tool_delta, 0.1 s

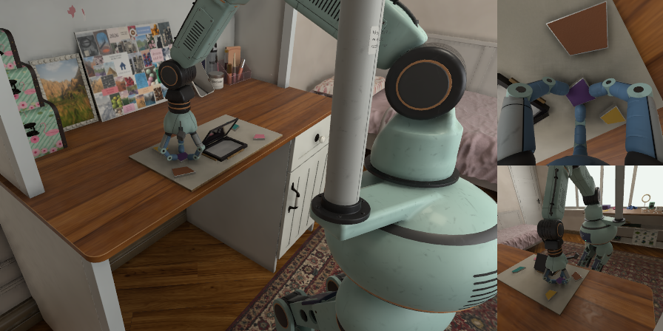R -171 502 858, -1 100 0, -95 -1 32, 34, tips 0 -27 133, 20 12 132, -22 13 133. Base. Camera 515, 3 52 85, 100 -5 0

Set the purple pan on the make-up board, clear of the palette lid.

R500500500500500500486t500502499i498499499m502497499 B500500500
